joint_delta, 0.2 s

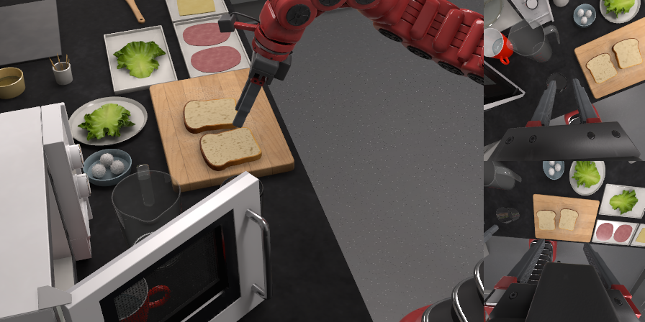R joints 60 37 -28 5 19 -39 4, 643 -308 368, 0 0 -100, 0 -100 0, 80. L joints -4 14 -31 24 -60 -37 161, 630 -45 236, 39 -9 -92, -31 -95 -4, 34. Torso joints 827. Camera 828 1059 1079, -13 -75 -65, -97 22 -6

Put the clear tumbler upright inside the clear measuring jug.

R507497494500492503501500 L502496501499505504502500 T474
